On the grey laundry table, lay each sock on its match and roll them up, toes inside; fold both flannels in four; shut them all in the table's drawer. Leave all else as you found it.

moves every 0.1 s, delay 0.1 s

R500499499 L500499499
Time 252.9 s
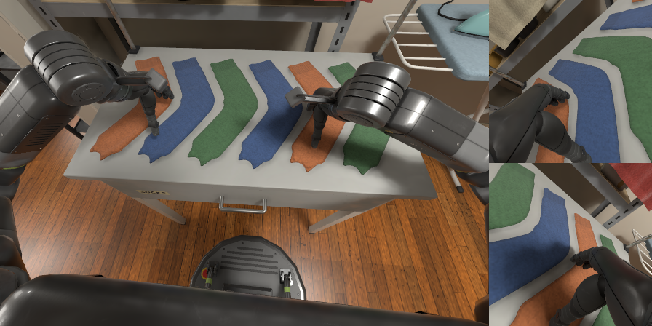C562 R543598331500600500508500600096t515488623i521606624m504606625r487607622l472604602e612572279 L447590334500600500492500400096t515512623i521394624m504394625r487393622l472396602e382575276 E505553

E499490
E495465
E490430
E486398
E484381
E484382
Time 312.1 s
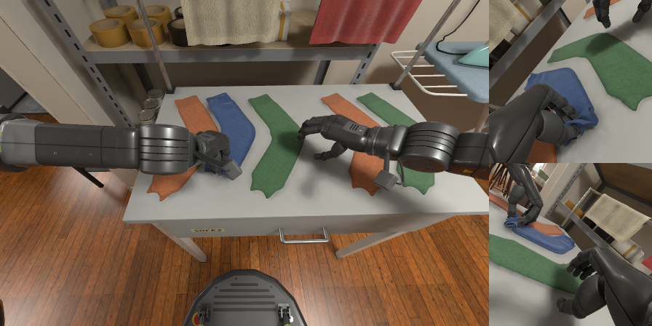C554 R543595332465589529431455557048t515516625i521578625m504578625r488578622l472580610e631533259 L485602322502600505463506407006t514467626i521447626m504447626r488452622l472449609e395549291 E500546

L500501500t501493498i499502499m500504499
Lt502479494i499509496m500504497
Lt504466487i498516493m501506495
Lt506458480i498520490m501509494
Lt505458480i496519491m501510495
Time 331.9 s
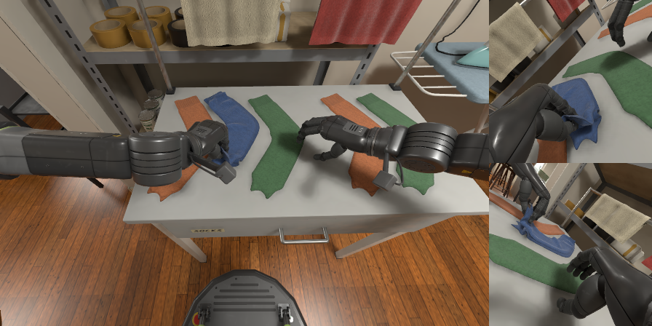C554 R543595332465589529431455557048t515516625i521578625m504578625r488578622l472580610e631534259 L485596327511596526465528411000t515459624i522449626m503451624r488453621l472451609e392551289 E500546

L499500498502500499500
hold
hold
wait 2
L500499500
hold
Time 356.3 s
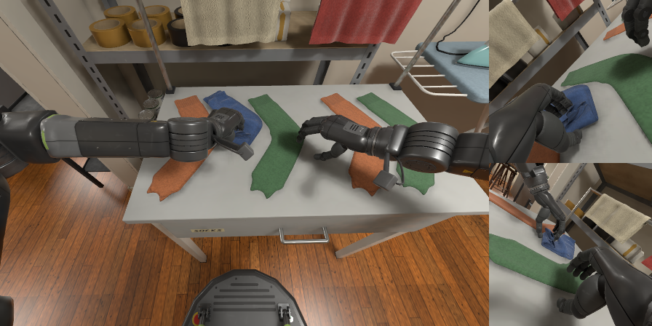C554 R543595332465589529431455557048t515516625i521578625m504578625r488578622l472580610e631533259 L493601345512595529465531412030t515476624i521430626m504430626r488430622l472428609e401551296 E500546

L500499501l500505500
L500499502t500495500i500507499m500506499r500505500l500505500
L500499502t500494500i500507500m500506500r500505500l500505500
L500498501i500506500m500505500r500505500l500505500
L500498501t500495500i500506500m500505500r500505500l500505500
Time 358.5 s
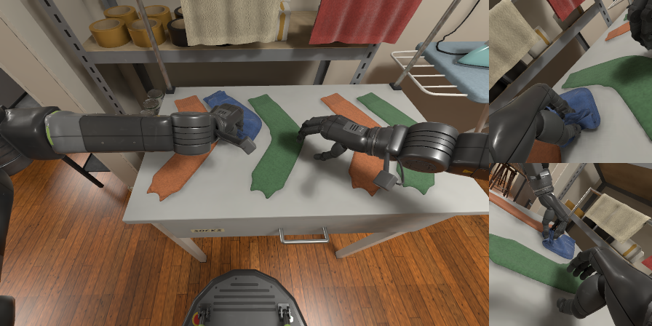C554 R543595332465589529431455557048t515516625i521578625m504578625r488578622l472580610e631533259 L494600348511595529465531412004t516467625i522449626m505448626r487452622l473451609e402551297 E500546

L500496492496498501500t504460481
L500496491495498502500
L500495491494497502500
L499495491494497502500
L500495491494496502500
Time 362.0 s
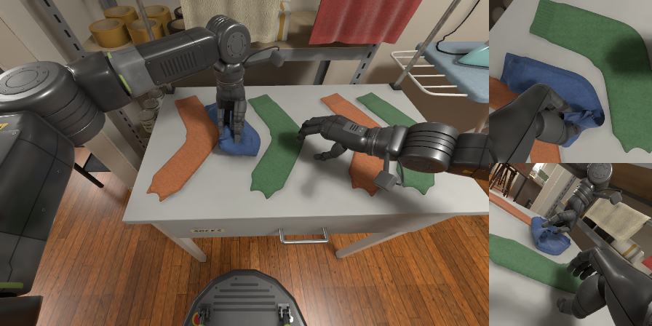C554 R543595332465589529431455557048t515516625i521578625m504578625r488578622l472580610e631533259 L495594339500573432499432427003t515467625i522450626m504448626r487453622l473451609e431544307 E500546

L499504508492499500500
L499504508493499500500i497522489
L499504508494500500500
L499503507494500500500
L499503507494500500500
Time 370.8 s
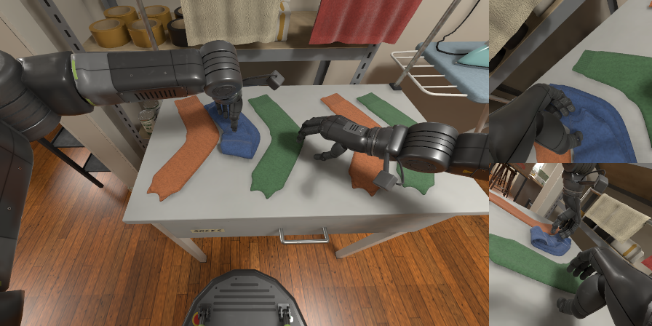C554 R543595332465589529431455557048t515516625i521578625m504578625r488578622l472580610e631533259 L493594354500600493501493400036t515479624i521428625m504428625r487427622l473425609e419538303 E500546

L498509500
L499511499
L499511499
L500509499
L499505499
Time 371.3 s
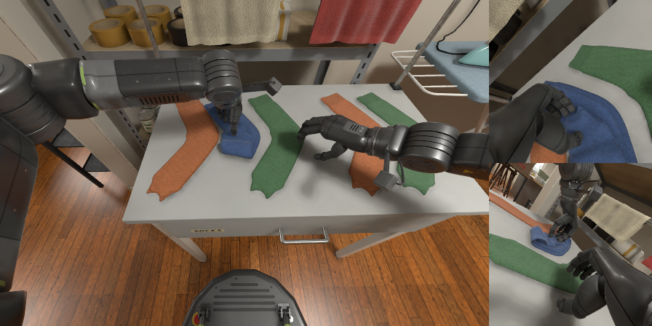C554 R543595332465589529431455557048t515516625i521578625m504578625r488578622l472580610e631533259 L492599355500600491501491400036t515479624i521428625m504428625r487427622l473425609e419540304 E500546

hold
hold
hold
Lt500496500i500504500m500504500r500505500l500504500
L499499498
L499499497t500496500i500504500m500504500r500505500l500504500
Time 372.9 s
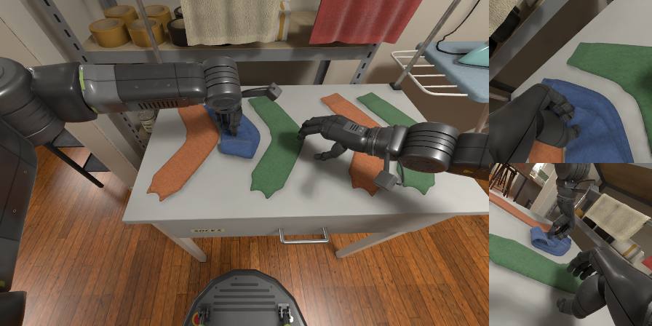C554 R543595332465589529431455557048t515516625i521578625m504578625r488578622l472580610e631533259 L492600352500600491501491400009t515467624i521443626m504444625r487445622l472445610e418540304 E500546

L499498496t500495500i500506500m500505500r500506500l500505499
Lt500495500i500506499m500505500r500505500
L499499497t500494500i500507498m500506500
Lt500493499
Lt501490497m500503498
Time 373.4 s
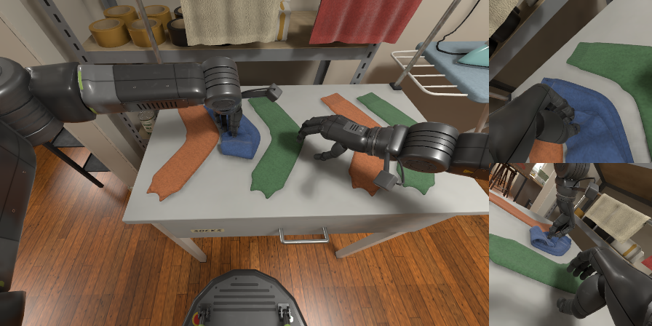C554 R543595332465589529431455557048t515516625i521578625m504578625r488578622l472580610e631533259 L492600351500600491501491400001t515465626i521449626m504450627r487453622l472451609e418540304 E500546

Lt502476491i499512495m501507495
Lt504465484i498519492m501510494
Lt505461480i497521490m501512494
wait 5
Li497523489
hold
L499497498498500500500m501511494
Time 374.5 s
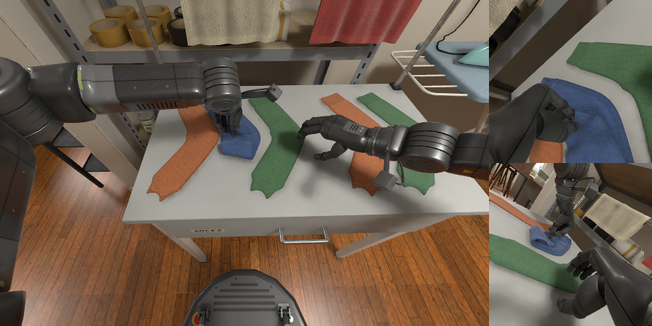C554 R543595332465589529431455557048t515516625i521578625m504578625r488578622l472580610e631533259 L492600351500600491501491400000t515462625i522448626m504451626r487453622l472451609e418540303 E500546

L499495498497501500500
L500493498495501500500
L499492498494502500500
L499491496493502500500
L499491495493502500500
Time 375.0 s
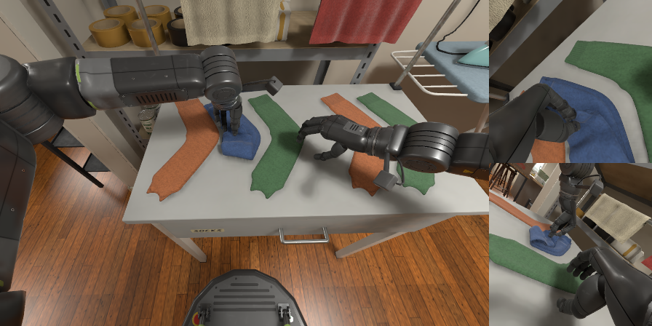C554 R543595332465589529431455557048t515516625i521578625m504578625r488578622l472580610e631533259 L492598350499599484500484401000t517462625i522448626m508451626r487453622l472451609e418539304 E500546

L499491495493502500500
L500492494492503500500
L499494493491503500500
L500495492491503500500e504496501
L499497491491504501500
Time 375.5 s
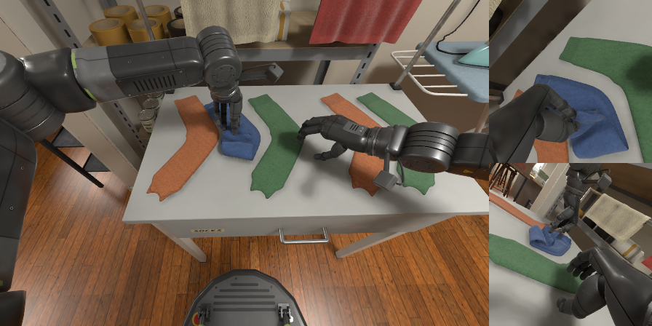C554 R543595332465589529431455557048t515516625i521578625m504578625r488578622l472580610e631533259 L493594347498596471496471404000t517462625i522448626m508451626r487453622l472451609e419538304 E500546

L499497489491504501500
L499498488491504501500
L498498487491504501500
L498499486491505501500
L498499485492505501500
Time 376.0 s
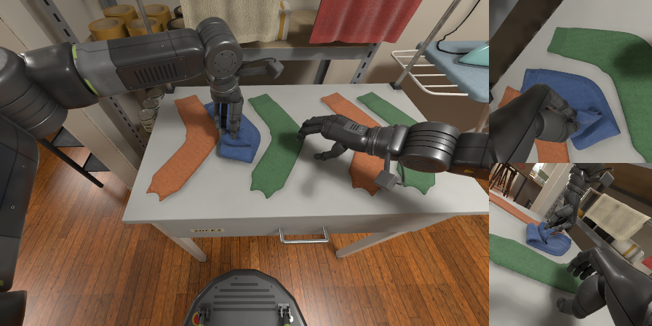C554 R543595332465589529431455557048t515516625i521578625m504578625r488578622l472580610e631533259 L492593342494590458490457410000t517462625i522448626m508451626r487453622l472451609e421537304 E500546

L499500485493505501500
L499501485494505501500
L498504486496505500500
L498507486497505500500
L498509487498504500500
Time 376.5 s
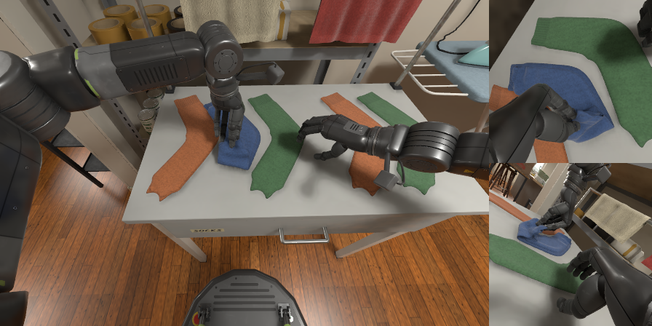C554 R543595332465589529431455557048t515516625i521578625m504578625r488578622l472580610e631533259 L492594335490586449483448416000t517462625i522448626m508451626r487453622l472451609e421539304 E500546

L499509487498504500500
L499506491499503500500
hold
hold
L499496498502500500500
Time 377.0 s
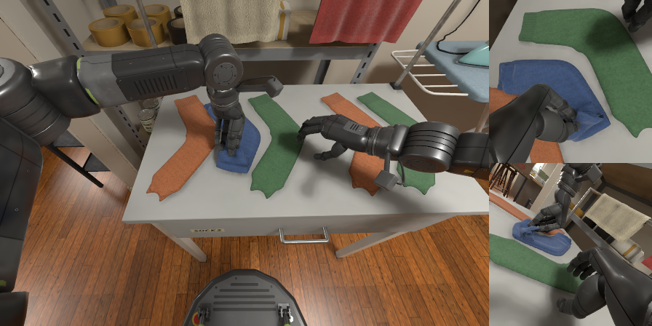C554 R543595332465589529431455557048t515516625i521578625m504578625r488578622l472580610e631533259 L492597331487585448479447418000t517462625i522448626m508451626r487453622l472451609e419541304 E500546

L499493497504500499500
L498489495506500498500
L498488494507501498500
L498487493508501498500e490489495
L498486493508501498500
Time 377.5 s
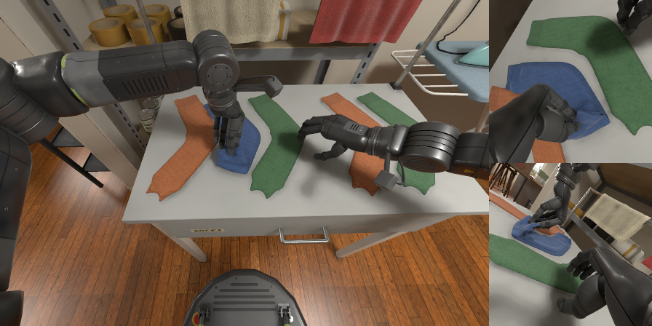C554 R543595332465589529431455557048t515516625i521578625m504578625r488578622l472580610e631533259 L491594329488589456478454414000t517462625i522448626m508451626r487453622l472451609e417539303 E500546

L498485492509500497500
L497484492509501497500
L497484491509501497500
L497484491509502497500
L497484491509501497500
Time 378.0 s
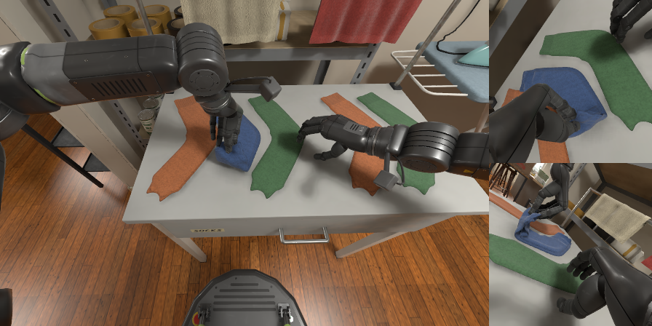C554 R543595332465589529431455557048t515516625i521578625m504578625r488578622l472580610e631533259 L491588326492595469475468409000t517462625i522448626m508451626r487453622l472451609e411535300 E500546

L497485490508502498500
L497486490507501498500
L497486491507501498500
L497488493506501498500
L498490493505501498500
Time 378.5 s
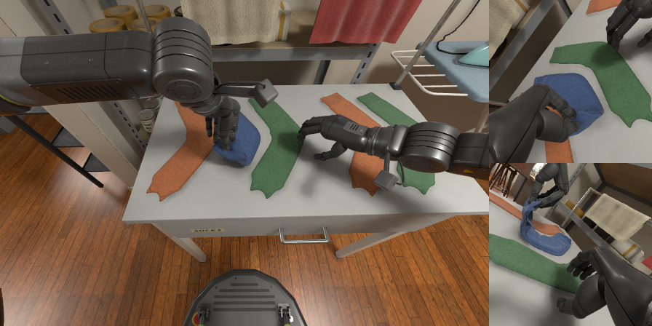C554 R543595332465589529431455557048t515516625i521578625m504578625r488578622l472580610e631533259 L490581323495598482472481406000t517462625i522448626m508451626r487453622l472451609e407531297 E500546

L499494496503501499500
L499496498
hold
hold
hold
L497502494502500499500
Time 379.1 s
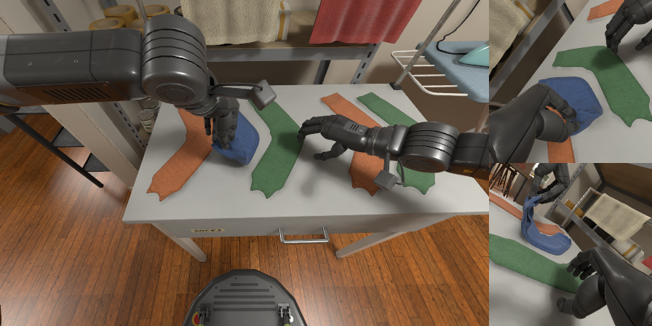C554 R543595332465589529431455557048t515516625i521578625m504578625r488578622l472580610e631533259 L490579322495599486471485406000t517462625i522448626m508451626r487453622l472451609e405530296 E500546

L496505490504500499500
L495508487505500498500
L495509487505500498500e494502496
L495511487505500498500
L495513487505500499500
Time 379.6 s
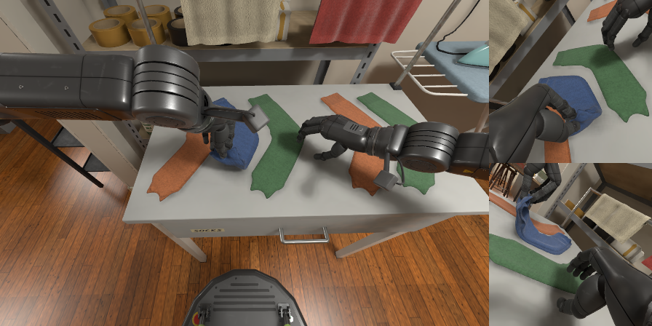C554 R543595332465589529431455557048t515516625i521578625m504578625r488578622l472580610e631533259 L488583318498600492471492405000t517462625i522448626m508451626r487453622l472451609e403532295 E500546

L496517487503500499500
L496519489
L497515493498500500500
L499509497496500501500
L500503501493500502500
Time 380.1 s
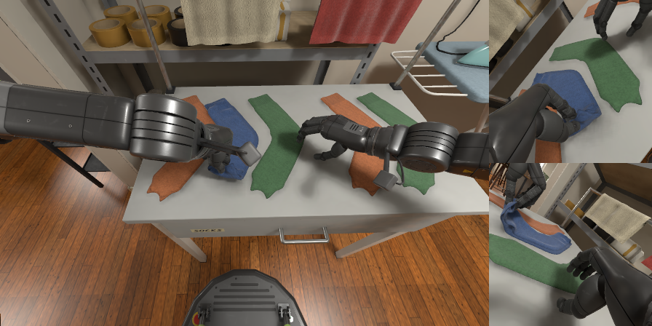C554 R543595332465589529431455557048t515516625i521578625m504578625r488578622l472580610e631533259 L487590314498600495470494405000t517462625i522448626m508451626r487453622l472451609e401536294 E500546

L501502504491500503500
L502500507490500504500
L503500508490500504500
L503499509490500503500
L503500510490500503500
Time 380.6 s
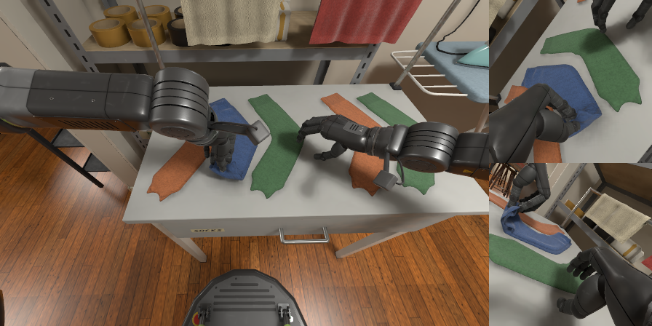C554 R543595332465589529431455557048t515516625i521578625m504578625r488578622l472580610e631533259 L488591316493598479471478407000t517462625i522448626m508451626r487453622l472451609e404536296 E500546

L503500510490500503500
L502501511490500503500e512498506
L502501511490500503500
L502502511491500503500
L503503510491500503500
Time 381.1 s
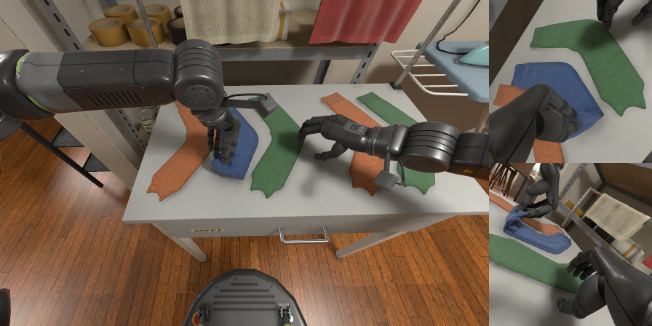C554 R543595332465589529431455557048t515516625i521578625m504578625r488578622l472580610e631533259 L489592321488592463473461412000t517462625i522448626m508451626r487453622l472451609e409535299 E500546

L503505510492500502500
L503507510492500502500
L502507510492500502500
L502507509493500502500
L502506509494500502500
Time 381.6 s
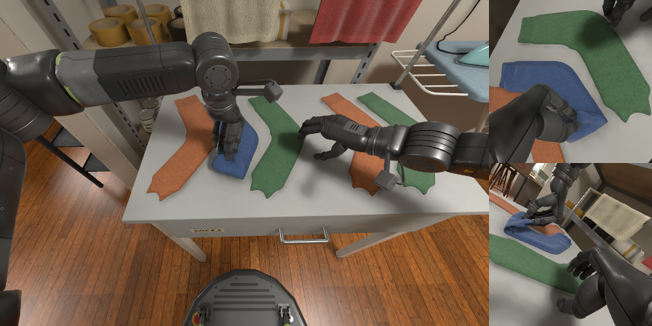C554 R543595332465589529431455557048t515516625i521578625m504578625r488578622l472580610e631533259 L491595325485585450475448418000t517462625i522448626m508451626r487453622l472451609e416538302 E500546

L502506508494500502500
L501505507495500502500
L500503504
hold
L499499499500500500500
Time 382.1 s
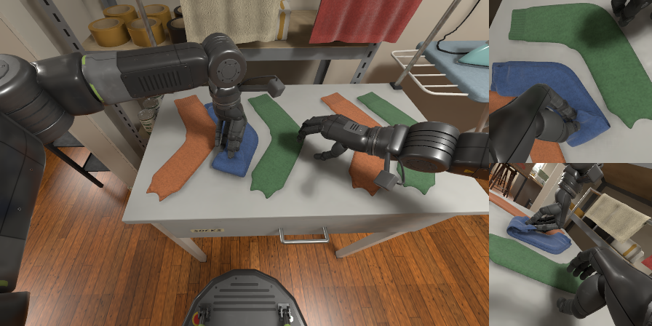C554 R543595332465589529431455557048t515516625i521578625m504578625r488578622l472580610e631533259 L492597329482581444476441423000t517462625i522448626m508451626r487453622l472451609e421540304 E500546

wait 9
L501500499t503464482i497522490l500500501
L502500499501500500500t501476489i498509496m497504496r500493501l499494501
L502500500505500498500t499499498i500494500m496490499r499485501l499485501
L501499501509500497500t498514500i500484499m497481499r499479500l501479500
L500498501512500496500t499519501i500483499m498483500r500483500
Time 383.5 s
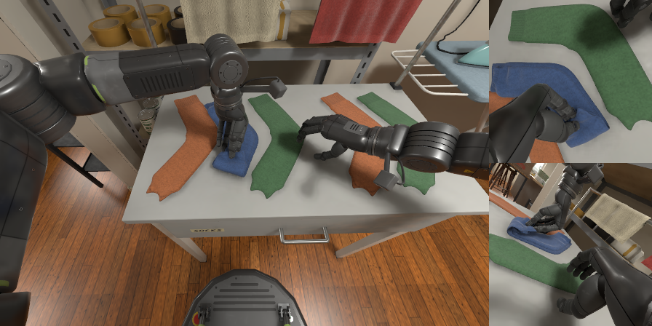C554 R543595332465589529431455557048t515516625i521578625m504578625r488578622l472580610e631533259 L492598329483582445476443422000t516460624i521445627m506447626r487446623l471444610e421540305 E500546

L500498501513500496500t499516501m499488500r501492499
L499497500513500496500t500506500i500495500r501497499l500497499e488494495
L499497500513500496500t500501500m500499500
L499496499513500495500t500499500i500501500l500499500
L499496499513500495500
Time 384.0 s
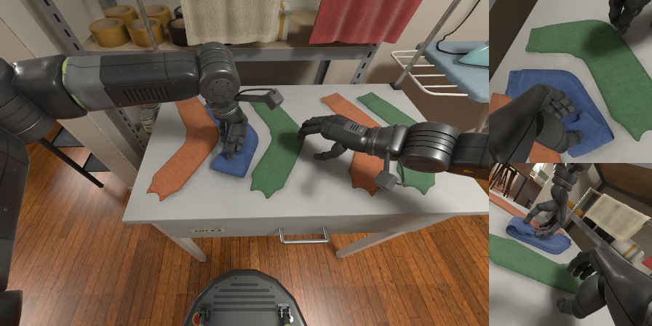C554 R543595332465589529431454557048t515516625i521578625m504578625r488578622l472580610e631533259 L493597330488592464473462412033t515478625i521429626m504429625r487430622l472428609e416538302 E500546

L499495499512500496500
L499495498512500496500
L498495497513500496500
L498494496513500496500
L498494495513500496500
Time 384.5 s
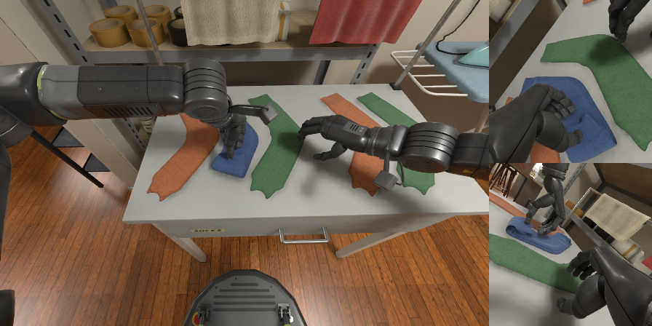C554 R543595332465589529431455557048t515516625i521578625m504578625r488578622l472580610e631533259 L493596331495599484471483406032t515477625i521430626m504430625r487429621l472427609e410538300 E500546

L498494494513500496500
L497494493513500496500
L497494494512500496500e490499495
L498496496507500497500
L499497498
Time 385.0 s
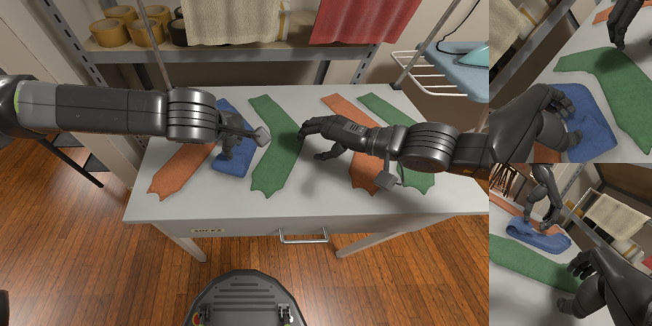C554 R543595332465589529431455557048t515516625i521578625m504578625r488578622l472580610e631533259 L493594329501600505470505405032t515477625i521430626m504430625r487429621l472427609e405539298 E500546

hold
L499499499500500500500
hold
hold
L498499494501500500500t500501500i500499500m500499500r500499500l500499500
L497500489502500499500
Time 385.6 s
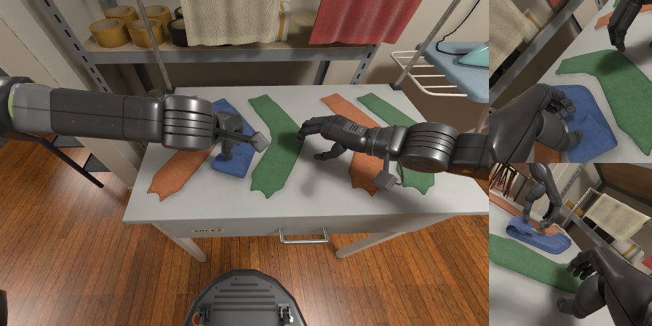C554 R543595332465589529431455557048t515516625i521578625m504578625r488578622l472580610e631533259 L493593329502600508471508405032t515477625i521430626m504430625r487429621l472427609e405538297 E500546

L496500484503500499500r500499500
L495500483504499499500
L496500482504499499500
L496500483504499499500
L496501485505500499500
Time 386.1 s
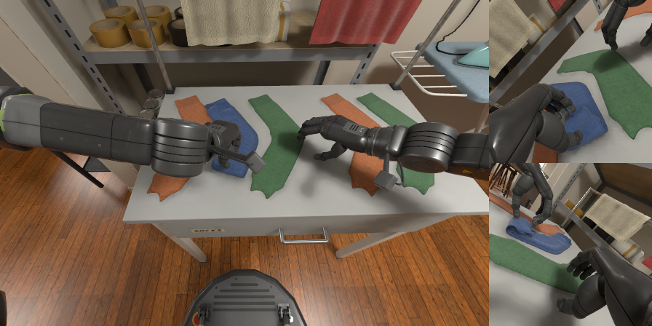C554 R543595332465589529431455557048t515516625i521578625m504578625r488578622l472580610e631533259 L491593322504599513472514405033t515477625i521429626m504429625r487428622l472427609e403540297 E500546

L496501487505500498500
L497501490505499498500
L498501493
L499504497502500500500
L500508499501500500500e501503502
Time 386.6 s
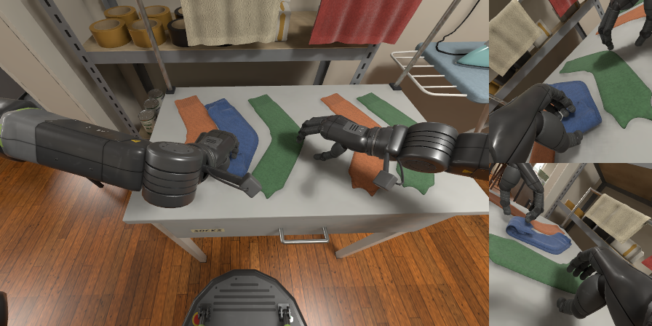C554 R543595332465589529431455557048t515516625i521578625m504578625r488578622l472580610e631533259 L490594318506598520473521406034t515477625i521429626m504429625r487428622l472427609e402542296 E500546

L500511500e502505502
L500512501e502506502
L500512501
L500510501
L499506501
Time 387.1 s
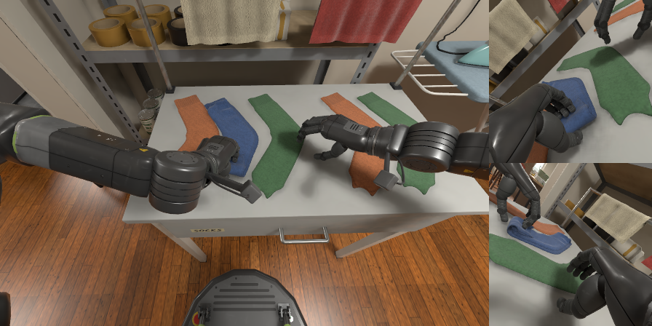C554 R543595332465589529431455557048t515516625i521578625m504578625r488578622l472580610e631533259 L491600318506598521473522406034t515477625i521429626m504429625r487428622l472427609e403544297 E500546

L499502500
hold
hold
L499499500t500494500i500506500m500505500r500505500l500505500
L500499501
Lt500495500i500506500m500505500r500505500l500505500
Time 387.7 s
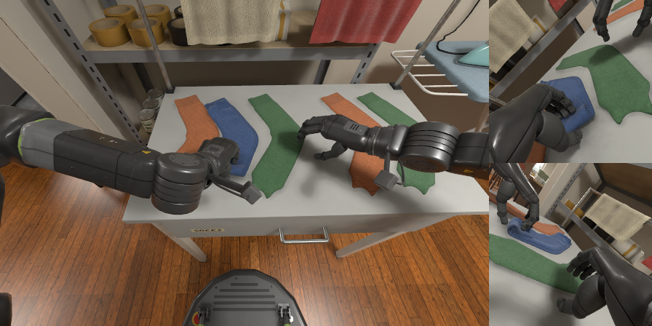C554 R543595332465589529431455557048t515516625i521578625m504578625r488578622l472580610e631533259 L491601319506598521473522406028t515474625i521432626m504432625r487431622l472429609e403546297 E500546

L500499501t500495500i500506500m500505500r500505500l500505500
L499499501t500496500i500506500m500505500r500505500l500506500
L500498502t500495500i500507500m500505500r500505500l501506500
Lt500495500i500507500m500506500r500505500l501506500
L500498501t500495500i500507500m500506500r500505500l500506500
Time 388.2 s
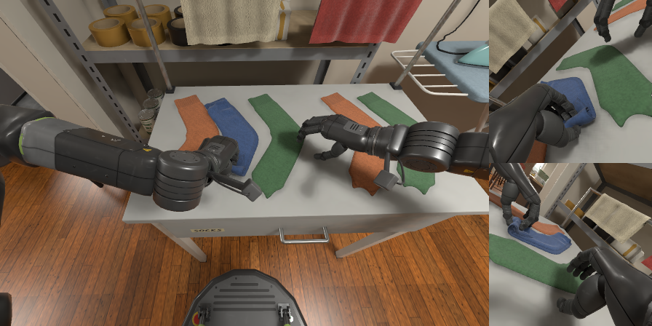C554 R543595332465589529431455557048t515516625i521578625m504578625r488578622l472580610e631533259 L491600320506598521473522406013t515467625i521441626m504439626r487439622l472438609e403546297 E500546

L500499501t500495499i500508499m500506499r500505500l500506500
L500499501t500494499i500508498m500506499r500505500l500506500
L500499501t500494499i499508498m500506499r500505500l500506500
L500499501t500498499i499507498m500506499r500505500l500506500
L500499501t500498499i499502499m501507499r500506500
